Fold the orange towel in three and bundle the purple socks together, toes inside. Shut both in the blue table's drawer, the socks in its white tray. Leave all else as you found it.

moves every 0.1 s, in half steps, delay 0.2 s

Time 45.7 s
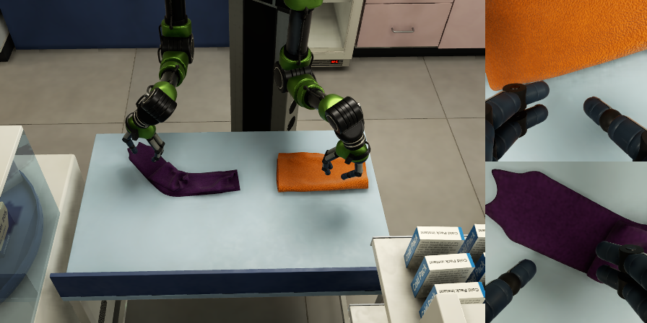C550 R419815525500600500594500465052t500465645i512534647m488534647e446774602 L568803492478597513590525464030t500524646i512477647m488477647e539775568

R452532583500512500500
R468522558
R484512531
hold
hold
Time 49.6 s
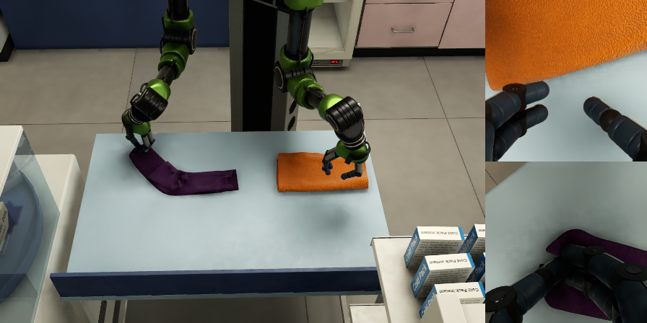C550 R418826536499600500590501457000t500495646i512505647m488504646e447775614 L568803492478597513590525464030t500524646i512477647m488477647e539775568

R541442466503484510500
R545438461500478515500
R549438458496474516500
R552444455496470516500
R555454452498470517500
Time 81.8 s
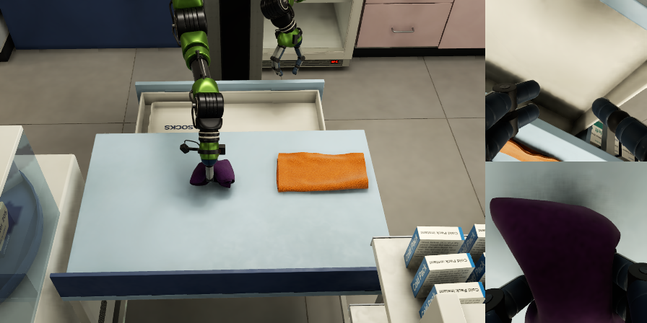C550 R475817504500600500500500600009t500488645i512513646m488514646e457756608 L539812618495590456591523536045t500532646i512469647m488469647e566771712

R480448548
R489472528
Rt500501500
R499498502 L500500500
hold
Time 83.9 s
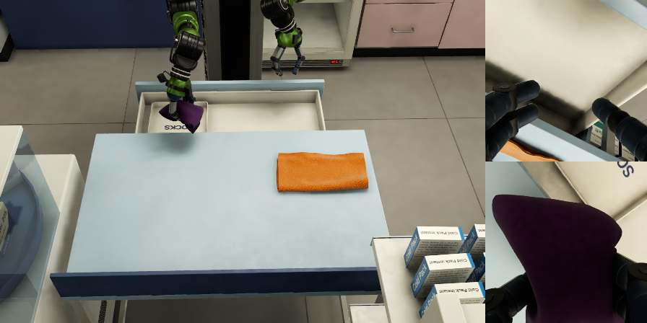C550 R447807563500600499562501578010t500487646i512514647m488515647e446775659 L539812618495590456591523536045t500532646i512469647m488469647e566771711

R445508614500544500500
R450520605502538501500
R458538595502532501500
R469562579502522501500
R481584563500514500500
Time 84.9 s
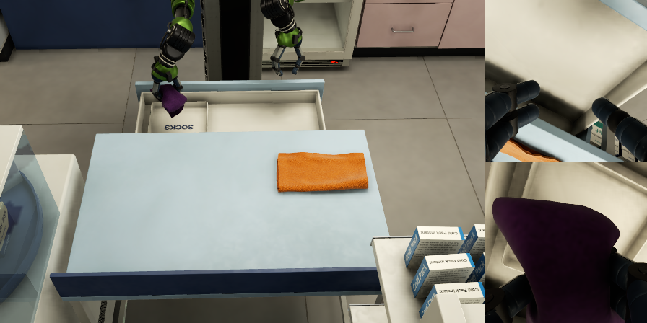C550 R434829596500600499586500551010t500487646i512514647m488515647e444771691 L539812618495590456591523536045t500532646i512469647m488469647e566771711

R501602503
R500590500
R499574502
R499548502
hold
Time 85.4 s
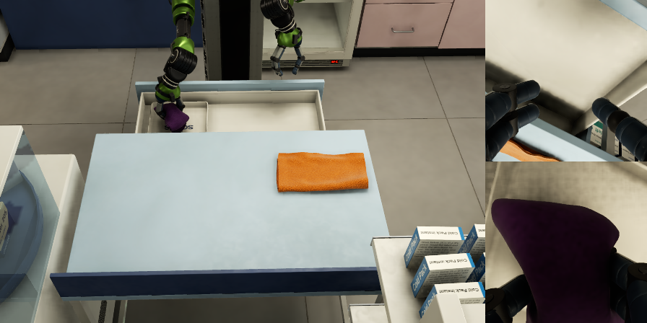C550 R434852596500600500586500551010t500487646i512514647m488515647e444772688 L539812618495590456591523536045t500532646i512469647m488469647e566771711

hold
hold
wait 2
Rt500492502i500507502m500507502
Rt500472503i500527503m500526503
Rt500462502i500540501m500537502
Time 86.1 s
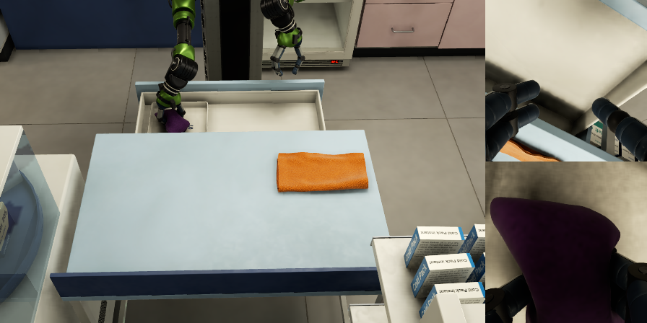C550 R434856596500600500586500551011t500487646i512514647m488515647e444772687 L539812618495590456591523536045t500532646i512469647m488469647e566771711

Rt500463498i500534499m500537498
Rt500475497i500525497m500525497
Rt500487497m500513497
hold
hold
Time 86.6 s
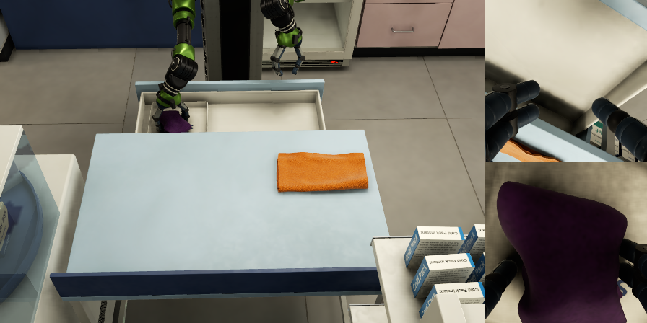C550 R434856596500600500586500551101t500440646i512558647m488559647e444772687 L539812618495590456591523536045t500532646i512469647m488469647e566771711

R500494500
R500486500
R499466502
R501446503
R501426503
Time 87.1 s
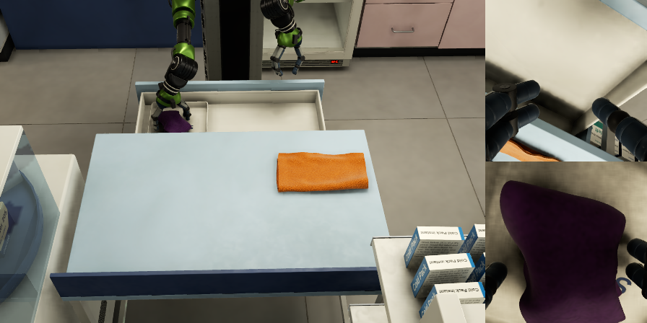C550 R434854596500600500586500551105t500438646i512560647m488561647e444772688 L539812618495590456591523536045t500532646i512469647m488469647e566771711

R501414503
R500400500
R500388500
R500378500
R499376502
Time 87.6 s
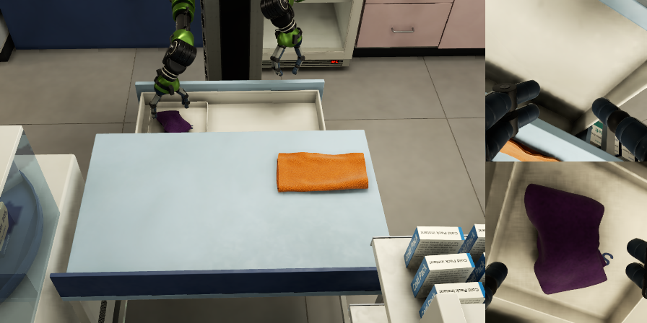C550 R434835596500600499586500551105t500438646i512560647m488561647e444771691 L539812618495590456591523536045t500532646i512469647m488469647e566771711

R501406503
hold
R500482500
R500496500
hold
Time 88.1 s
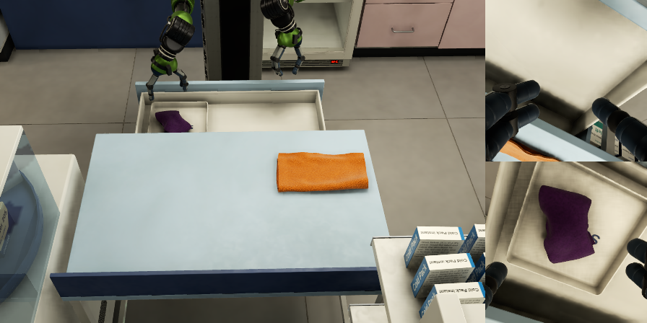C550 R434818597500600499586500551105t500438646i512560647m488561647e444770692 L539812618495590456591523536045t500532646i512469647m488469647e566771711

hold
R541490473500488500500t500506500i500494500m500494500 L519496462502518492500t500507500i500494500m500494500
R584480444497476501500t500511500i500489500m500488500 L541492424505534482500t500512500i500488500m500488500
R618472422497468501500t500511500i500489500m500488500 L557488395508548477500t500511500
R628470416497464501500t500511500i500489500m500488500 L564486387509552473500
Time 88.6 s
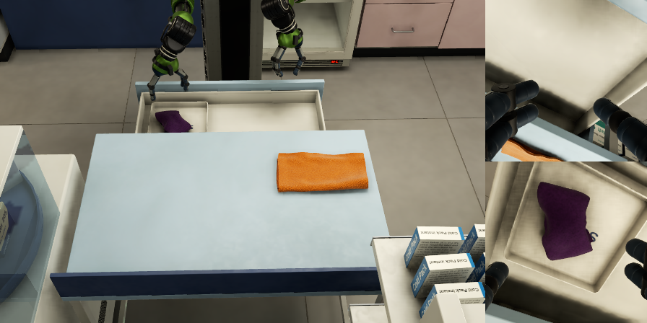C550 R439816593500600499583501556094t500444646i512555647m488555647e442772687 L541812612494590457594519528056t500537646i512464647m488464647e563772709

R631470415496464500500t500503500i500498500m500498500 L565486385509554473500
R630470417496464500500t500513500i500491500m500491500 L564488387508554474500
R629476419496464500500t500501500i500499500m500499500 L566490388509554475500
R630482417496462500500t500511499i500491500m500490500 L564492387508554477500
R630490417496462500500t500498500i500499500m500499500 L565494385508556477500
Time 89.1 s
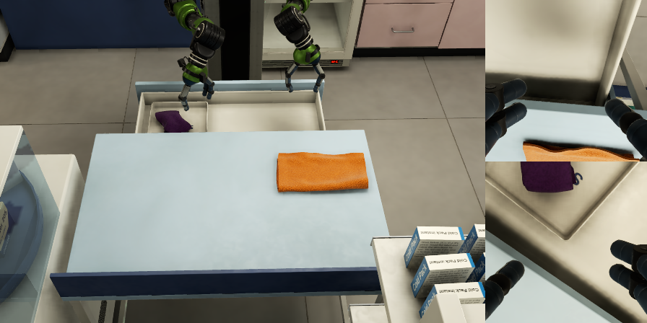C550 R466810574499600496566504575069t500458646i512544647m488543647e444775666 L554810588495594466599501490069t500544646i512457647m488458647e554775692

R631496415496462500500m500501500 L563498384507556479500
R631500415496464500500t500496500m500503500 L563500384509556480500
R630500417496464500500 L563500384508558482500
R631500418495464502500 L565500385510558483500
R630502417495462502500 L564500387509558484500
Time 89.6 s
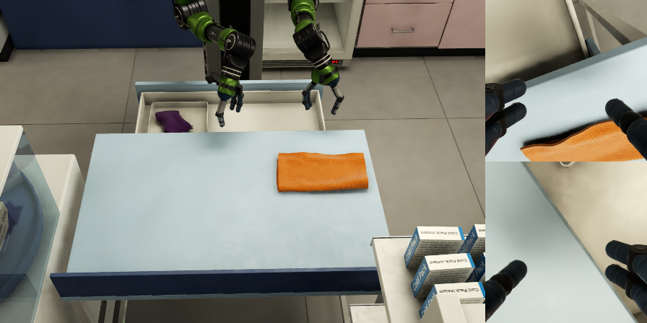C550 R494810555499600494542506590069t500456646i512543647m488542647e457773645 L567810563497597475586490450069t500544646i512457647m488457647e553774671

R627504418495464502500 L561502388508556486500
R620508421495464502500 L559506391508556486500
R613516426496468500500 L555516398507552488500
R605526433496470500500 L550524407508548491500
R594534439496472500500 L546532414507544492500
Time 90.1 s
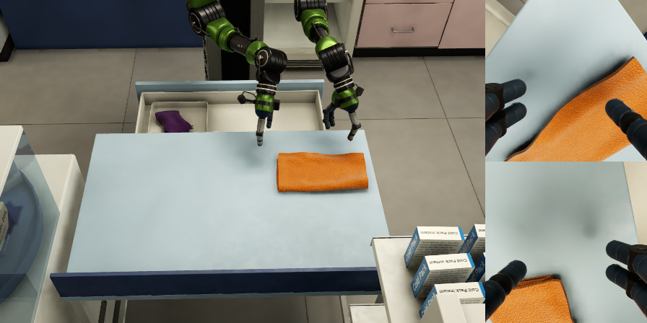C550 R521812536498600491517509598069t500456646i512543647m488543647e472764628 L580812539499599484557487419069t500544646i512457647m488457647e559766648

R584536444495474502500 L540534421506540494500
R557526464496482500500 L528524447503528495500
hold
hold
R497498501 L496498502
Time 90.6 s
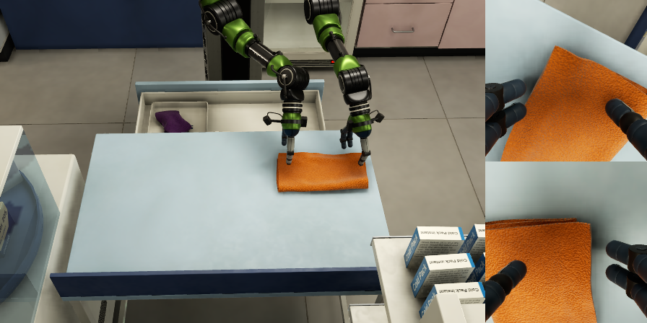C550 R537818525499599488501512599069t500456646i512543647m488543647e483754617 L588818524500599488534489407069t500544646i512457647m488457647e564756632

hold
hold
hold
hold
hold
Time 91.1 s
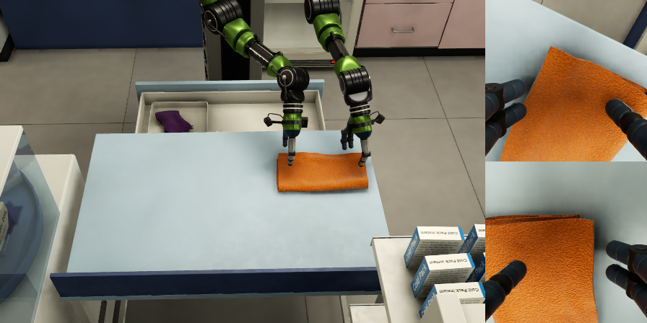C550 R537818525500599488501512599069t500456646i512543647m488543647e483754617 L588818524500599488534489407069t500544646i512457647m488457647e565756632

L498494503
hold
L498496503
hold
hold
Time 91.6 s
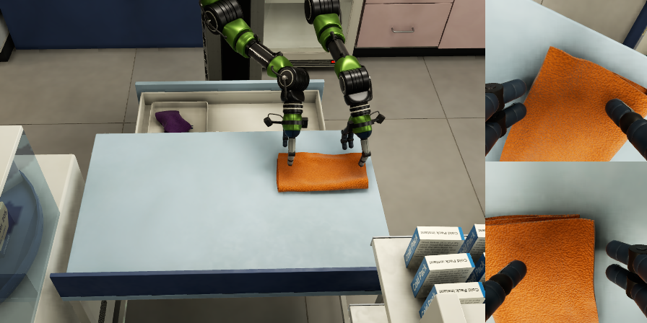C550 R537818525500599488501512599069t500456646i512543647m488543647e483754617 L588818524500599488534489407069t500544646i512457647m488457647e564756632

R499514506500502500500t500505500i500495500m500495500 L498512508500498500500t500495500i500505500m500505500
R499530511 L499526513
R500538512500502500500t500505500m500495500 L498536515t500495500i500505500
R500534509498502499500t500505500i500495500m500495500 L500534512500498500500t500495500i500505500m500505500
R499524506t500505500i500495500m500495500 L499528506t500495500i500505500m500505500
R498516503t500505500i500495500m500495500 L498520503t500495500i500505500m500505500
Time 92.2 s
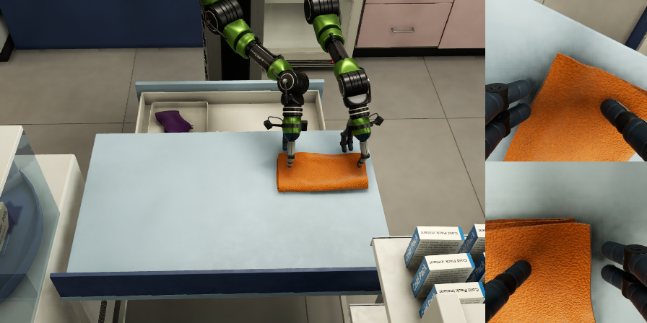C550 R537824527499599488502512599057t500463646i512537647m488536647e483754617 L588824526500599488535489407056t500537646i512464647m488463647e564757633

R499508502t500505500i500495500m500495500 Lt500495500i500505500m500505500
Rt500505500i500494500m500495500 L498504503t500495500i500505500m500506500
Rt500505500i500494500m500495500 Lt500495500i500505500m500506500
Rt500505500i500494500m500495500 Lt500494500i500505500m500506500
Rt500505500i500494500m500494500 Lt500494500i500505500m500506500
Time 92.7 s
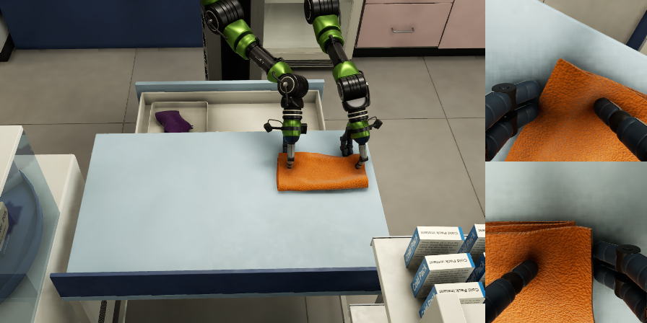C550 R537826527500599487502513599044t500468646i512529647m488529647e484754617 L588826526500599488535489407043t500531646i512471647m488471647e564757633

Rt500505500i500494500m500494500 Lt500494500i500505500m500506500
Rt500506500i500494500m500494500 Lt500494500i500505500m500506500
R498500503t500506500i500494500m500494500 Lt500494500i500505500m500506500
Rt500506500i500494500m500494500 Lt500494500i500505500m500506500
Rt500506500i500494500m500494500 Lt500494500i500505500m500506500
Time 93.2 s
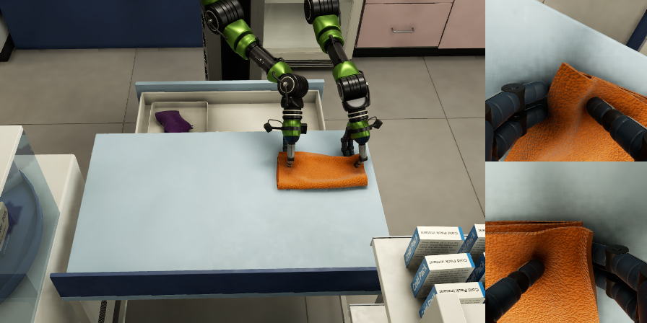C550 R537826527500599487502513599030t500474646i512521647m488522647e484754617 L588826526500599488535488407030t500525646i512477647m488479647e564757633

Rt500506500i500494500m500494500 Lt500493500i500505500m500506500
Rt500507499i500494499m500494499 Lt500493499i500506500m500507499
Rt500502499i500493499m500494499 Lt500493499i500506500m500507499
Ri500493499m500494499 Lt500498499i500506500m500507499
Rm500495500 Li500506499m500506499
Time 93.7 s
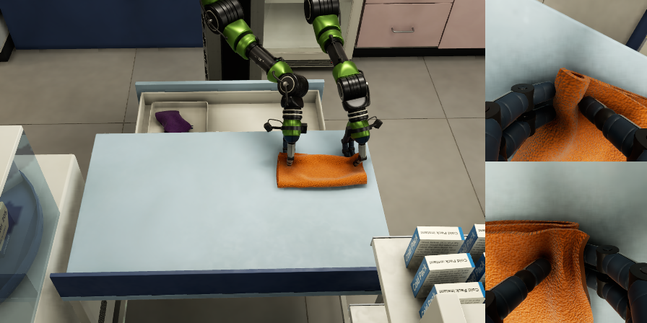C550 R537826527500599487502513599019t500478646i512515647m488514647e484754617 L588825526500599487535488407016t500519646i512485647m488486647e564757633

Ri500494500m500495501 Li500506499m500507499
Rt500501500i500495500m500496500 Li500506500
Ri500495500m500495500 Lm500507499
Ri500494500m500494500 Lt500499500i500505500m500507499
Li500506500m500507499
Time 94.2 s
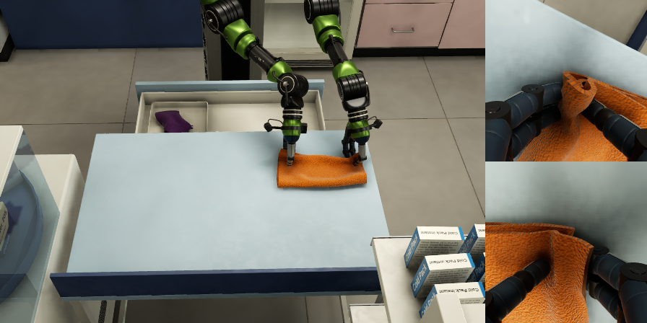C550 R537826527500599487502513599013t500477646i512507647m488508647e484754617 L588826526500599488535488407011t500520646i512492647m488490647e564757633

Ri500494500m500494500 Li500506500m500508499
Rt500508497i500495497m500494497 Lt500498499i500502499m500504498
Rt500519493i500488493m500487493 Lt500487495i500509495m500511495
Rt500528487i500482489m500480488 Lt500476490i500517491m500518491
Rt500527487i500481489m500481489 Lt500471486i500522488m500524488
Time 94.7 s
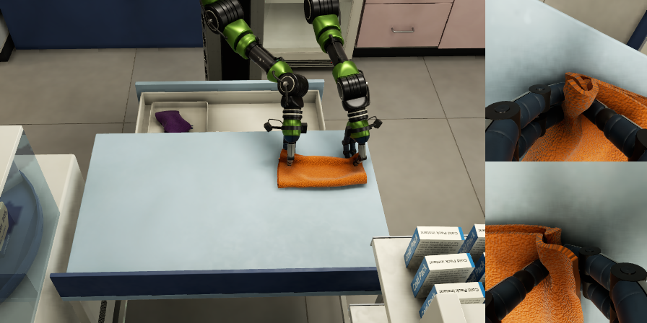C550 R537826527500599487502513599005t500480645i512501646m488502646e484754617 L588826526500599488535489407008t500520645i512496647m488493647e564757633

Ri500482490 Lm500523488
R496498502 L499496502
R496478507503500499500 L497476505i500520489
R495452513 L494452510
R488428521504500500500 L487426518503498499500
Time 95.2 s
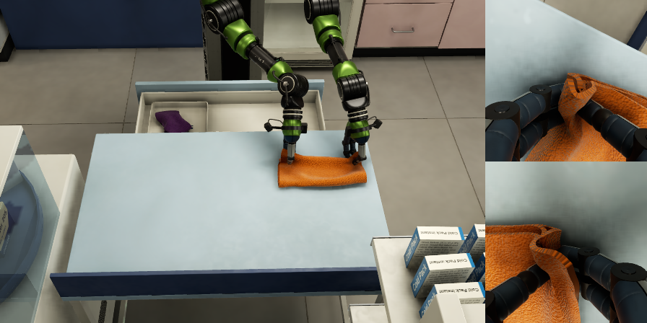C550 R537825527500599488502512599002t500482644i512500645m488501645e483754617 L588825526500599488535489407003t500517645i512497646m488495647e564757634

R483412527504500500500 L481410526507498499500
R472410537507500499500 L470410536509498500500
R460418546509500500500 L462416547509500500500
R445438561511498501500 L446438564509500500500
R431458574511498501500 L431456578509498500500
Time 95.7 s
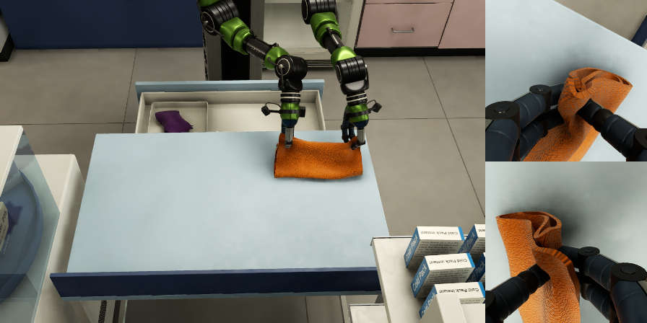C550 R533808533500600491502509600001t500482644i512501645m488501645e479760623 L583808532500600492536492407003t500516644i512497646m488496647e562761639

R420476585509498500500 L419474590509498500500
R413484593509498500500 L413484598509498500500
R413496598509498500500 L414496603509498500500
R417508598 L417506602509498500500
R422524598504498500500 L421522603
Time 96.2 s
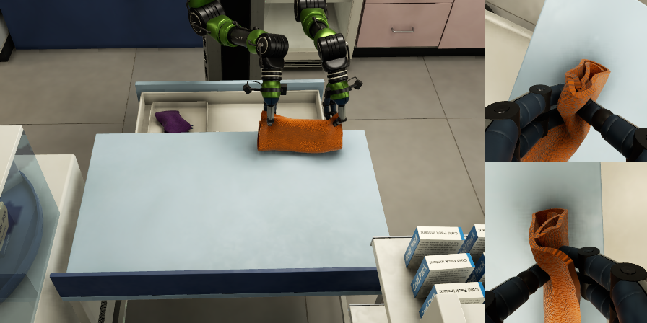C550 R517802551501600498501502600001t500482644i512501645m488501645e466769636 L567802551500600497537497407003t500516644i512497646m488496647e555768653

R426536598503498502500 L426536603504498500500
R433548593502498501500 L433550598502498501500
R444558583499498502500t500524489 L442560587500498500500
R457574563497498501500 L458574566497498501500
R474588543495498502500 L474588545496498500500
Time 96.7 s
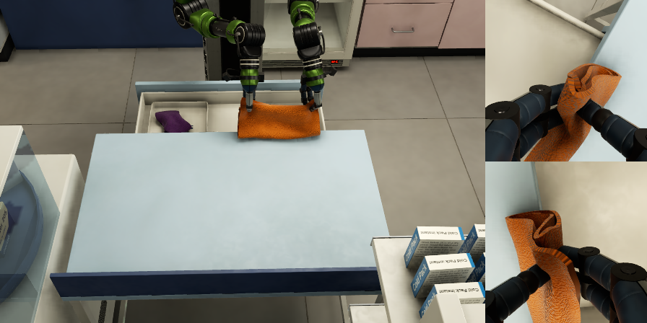C550 R502812573500600499499501600001t500483644i512501645m488501645e451775656 L552812574500600499538499408003t500516644i512497646m488496647e552774673

R486600524493500501500 L488600525493498501500
R495606518491500500500 L495606518491500500500
R497606517489500499500 L498604515488500500500
R499600522487500499500 L499600522486500501500
R498588536482500499500 L499588534482500499500
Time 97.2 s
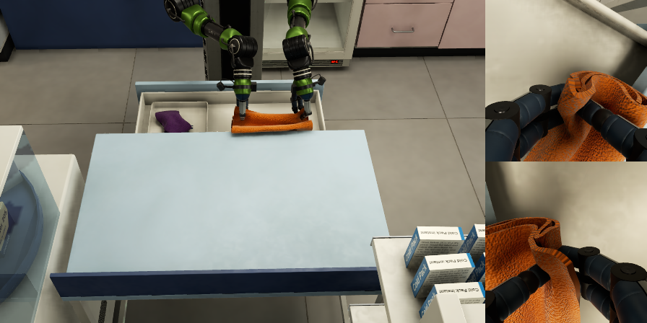C550 R499833578500600494499506600001t500483644i512501645m488501645e444775665 L549833579500600494539494408003t500516644i512497646m488496647e553775684

R498574545479500500500 L498576547479500500500
R498564556476500498500 L498564556478500499500
R498556561476500498500 L497556563475500500500
R497550563478500499500 L498548561475500500500
R496542560480500498500 L499540559478500499500
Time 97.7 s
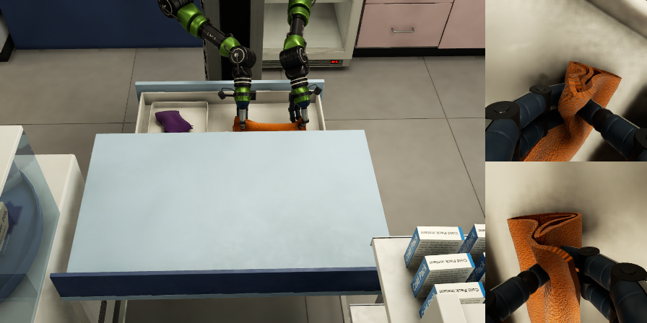C550 R499848587500598480499520598001t500482644i512500645m488501645e437774670 L549848587500598480539482410003t500516644i512497646m488496647e555775697

R498534556480500498500 L498534556479500500500
R497528551482500499500 L497528551482500499500
R499518534 L497518537
hold
R499502506498500499500
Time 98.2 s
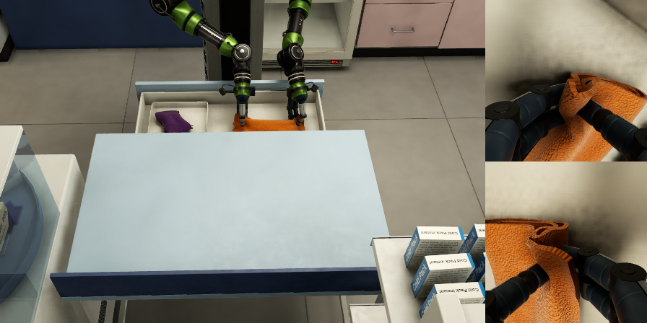C550 R499855598500594466499534594001t500482644i512500645m488501645e430773671 L549855598500594467539469413003t500517645i512497646m488496646e558772709

hold
hold
hold
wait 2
L502500501
hold
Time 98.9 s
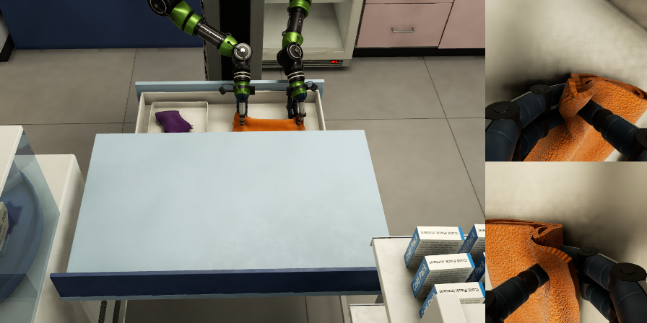C550 R499855598500594466499534594001t500482644i512500645m488500645e430773671 L549855599500594466539469413003t500517645i512497646m488496646e558772710

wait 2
R499496502t500521490i500487492m500487492 L501496503t500477489i500516491m500516491
R500494504t500508497i500504499m500504499 L500492504t500492496i500498498m500499497
R500492509502500501500t500491501i500524502m500524502 L501490507t500510500i500480501m500480500
R499490511504500500500t500484502i500530502m500529502 L499488511502500501500t500517501i500473501m500478500
R499484518510500499500t500482502i500527501m500528501 L500484516507500499500t500519501i500473500m500474500
R499478522514500499500t500490501i500515500m500515500 L499478522513500501500t500511501i500485500m500484500
R500468525521498500500t500497500i500505500m500505500 L500468525521500500500t500503500i500495500m500493500
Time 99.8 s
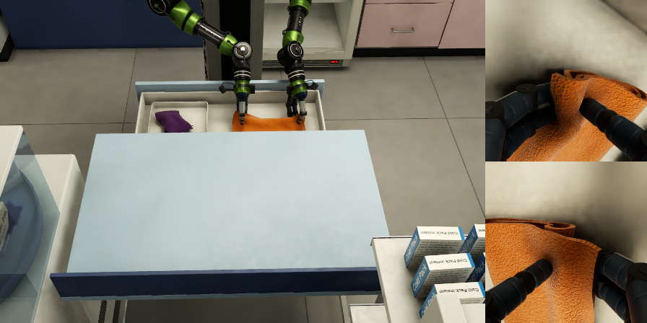C550 R499854600500595467499533595034t500472645i512523647m488523647e428773672 L549854600500594467539469413033t500528645i512477647m488478646e558772712

R500456525525498500500 L500456525525500500500
R499436518525500500500 L498436520525500500500t500499500m500501500
R499418513525500500500 L498418512525500500500
R498406508524500502500 L498406508524500502500
R499406506522500501500 L497406505524502502500
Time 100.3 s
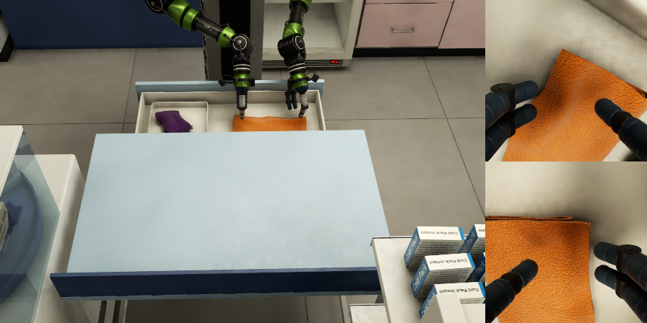C550 R499845605501598482499518598049t500466646i512532647m488532647e426772674 L549845605501598482539483410049t500534645i512468647m488467646e558771713

R500432504515500502500 L497432505
L498464503
hold
R500496500
hold
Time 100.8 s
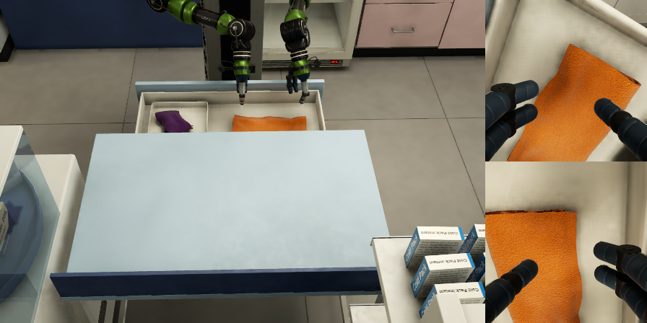C550 R499830606500600494499506600049t500466646i512532647m488532647e427772675 L549830606500600494538494408048t500533645i512468647m488468646e557772711

hold
R469484498501508498500 L496492539493488501500t500495500i500505500m500505500
R438470495503518499500 L490484579486476501500
R413458495503526499500 L485478611480468503500i500505500
R408456496503528499500 L483480619479468504500t500495500i500505500m500504500
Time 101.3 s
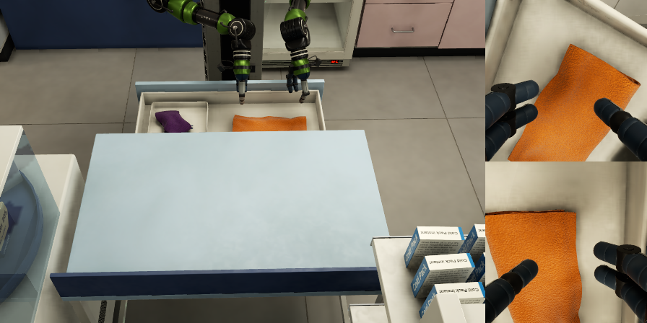C550 R497829605500600495501505600049t500466646i512532647m488532647e426772677 L549830609500600492542493409044t500531645i512470647m488470646e560770717

R406456495503526499500 L487490617478466506500i500505500m500504500
R407456493503526499500 L491504610478466506500t500496500i500505500m500504500
R410456493502526501500 L495520598477466508500t500496500i500505500m500504500
R413458492502526501500 L497534586477468508500t500496500i500505500m500504500
R412458494502526501500 L499548564479470509500t500496500i500505500m500504500
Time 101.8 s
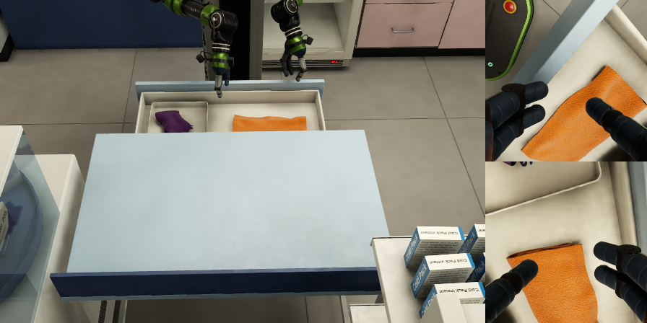C550 R477819605501600497521502598049t500466646i512532647m488532647e424769689 L546828634500597477563482424031t500525645i512477647m488476646e585759730

R410458493502526501500 L499560543482474508500t500496500i500505500m500504500
R407456493503526502500 L498568520486476508500t500496500i500505500m500504500
R407456493503526502500 L498572503489480507500t500496500i500505500m500504500
R419460493502524501500 L499562486491482508500t500496500i500505500m500504500
R434468495502518501500 L501546470492484507500t500496500i500505500m500504500
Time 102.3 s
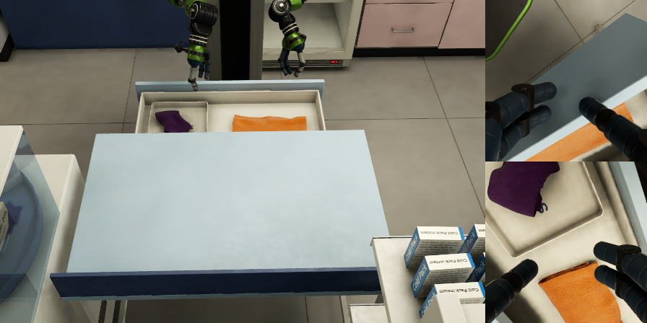C550 R456809603501600500541500591049t500466646i512532647m488532647e431767699 L547841644501593462579476443017t500518645i512485647m488482646e600758715

R458480497502512501500 L499526449493486508500t500496500i500505500m500504500
R478490499 L501512429494486506500t500496500i500505500m500504500
L498502402492484507500t500498501i500505500m500504500
L499500380491482508500t500499502i500505500m500504500
L500498367490482510500t500500502m500504500
